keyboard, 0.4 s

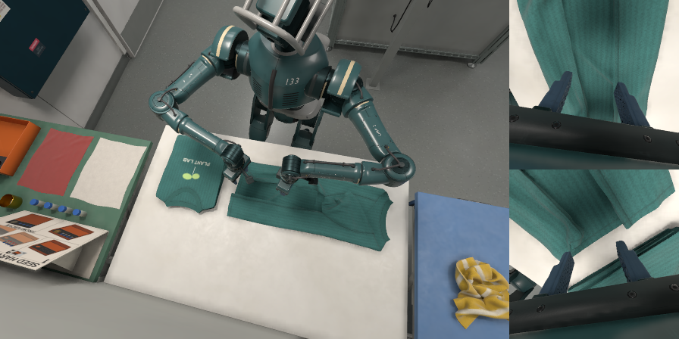R -120 968 341, 0 100 -1, -62 0 -79, 60. L 73 941 285, 0 100 0, -51 0 -86, 60. Base. Camera 1886, -6 93 35, 100 6 0

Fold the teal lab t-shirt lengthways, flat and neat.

R> d1 f2 w9 k1 q5 x24 L> a7 s4 i1 e3 x22
